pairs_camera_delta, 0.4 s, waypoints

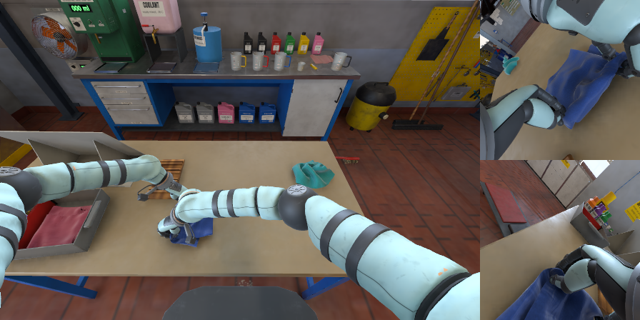R -229 257 625, 0 69 72, -100 0 0, 2, tips 14 34 103, 18 48 105, 4 49 105. L -229 167 710, -17 68 71, -99 -11 -13, 0, tips 12 -50 97, 18 -38 102, 4 -35 98. Base. Head 0 45. Camera 1504, 0 -69 -72

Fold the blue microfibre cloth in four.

R: position x=+0 y=+0 z=+0 rotation rx=+0.0 ry=+0.0 rz=-0.1 grip=+30 thumb thumb_x=-1 thumb_y=-17 thumb_z=+1 index index_x=+0 index_y=+13 index_z=+1 middle middle_x=+0 middle_y=+12 middle_z=+1 | L: position x=+0 y=+0 z=+0 grip=+40 thumb thumb_x=+1 thumb_y=+34 thumb_z=+8 index index_x=+0 index_y=-35 index_z=+2 middle middle_x=-1 middle_y=-29 middle_z=+7
